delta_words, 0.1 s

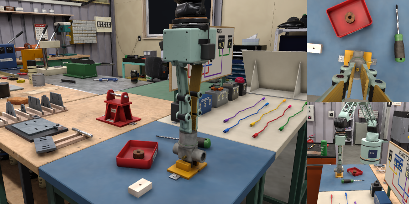R 91 223 636, 0 100 0, 68 0 74, 15. Camera 359, 0 25 97, 100 1 0

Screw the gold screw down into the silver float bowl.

R ccw 22
